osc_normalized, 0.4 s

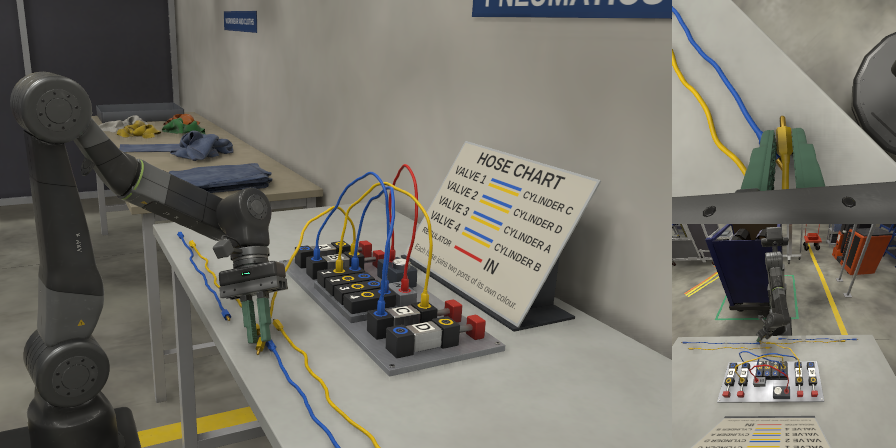R 371 -108 24, -7 -53 -85, -77 57 -30, 14. Base. Camera 69 -1106 551, 39 87 -30, 92 -40 2

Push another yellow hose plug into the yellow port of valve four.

[0.044, 0.008, 0.087, 0.054, -0.041, 0.000, 1.00, 0.000, 0.000, 0.000]
